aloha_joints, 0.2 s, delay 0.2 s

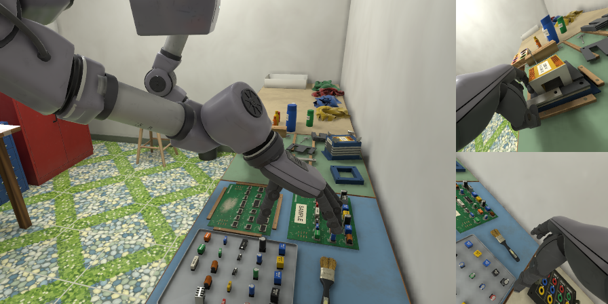R joints -66 53 136 -17 -39 66, 219 -351 1000, 0 0 -100, 100 0 0, 96, tips 15 -12 123, 26 105 124, 5 106 125, -16 106 122, -40 102 103. L joints -34 2 89 -58 -61 120, 189 412 817, 12 22 -97, -10 -97 -23, 13, tips 15 -26 108, 23 -65 110, 5 -43 68, -12 -41 60, -27 -38 55. Torso joints 618. Base. Camera 109 -785 1316, -1 92 -40, 100 1 -2
[-0.590, 0.042, 1.547, -1.015, -1.057, 2.096, 0.14, 0.015, -0.026, 0.108, 0.023, -0.065, 0.110, 0.005, -0.043, 0.068, -0.012, -0.041, 0.060, -0.027, -0.038, 0.055, -1.155, 0.929, 2.367, -0.297, -0.685, 1.151, 1.00, 0.015, -0.012, 0.123, 0.026, 0.105, 0.124, 0.005, 0.106, 0.125, -0.016, 0.106, 0.122, -0.040, 0.102, 0.103, 0.618, 0.000, 0.000, 0.000]

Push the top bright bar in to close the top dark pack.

[-0.593, 0.041, 1.556, -1.013, -1.061, 2.090, 0.14, 0.015, -0.026, 0.108, 0.023, -0.067, 0.109, 0.005, -0.043, 0.074, -0.012, -0.040, 0.065, -0.027, -0.038, 0.059, -1.155, 0.929, 2.367, -0.297, -0.685, 1.151, 1.00, 0.015, -0.012, 0.123, 0.026, 0.105, 0.124, 0.005, 0.106, 0.125, -0.016, 0.106, 0.122, -0.040, 0.102, 0.103, 0.618, 0.000, 0.000, 0.000]
